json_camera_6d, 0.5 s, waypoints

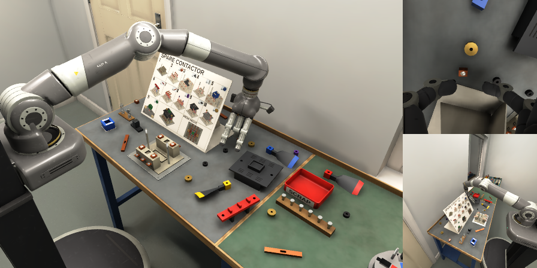R 156 -10 1293, -12 78 61, -42 52 -75, 42, tips 0 -34 158, 30 125 157, 0 31 160, -30 125 157. Base. Camera 831, -1 -80 -60
{"arm": {"position": [0.156, -0.010, 1.293], "rotation": [0.901, 0.344, -0.263, -0.416, 0.516, -0.749], "gripper": 0.042, "thumb": [0.000, -0.034, 0.158], "index": [0.030, 0.125, 0.157], "middle": [0.000, 0.031, 0.160], "ring": [-0.030, 0.125, 0.157]}, "base": [0.000, 0.000, 0.000]}

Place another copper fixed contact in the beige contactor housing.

{"arm": {"position": [0.158, -0.005, 1.313], "rotation": [0.904, 0.341, -0.260, -0.412, 0.524, -0.746], "gripper": 0.042, "thumb": [0.000, -0.034, 0.158], "index": [0.030, 0.124, 0.158], "middle": [0.000, 0.032, 0.160], "ring": [-0.030, 0.125, 0.157]}, "base": [0.000, 0.000, 0.000]}
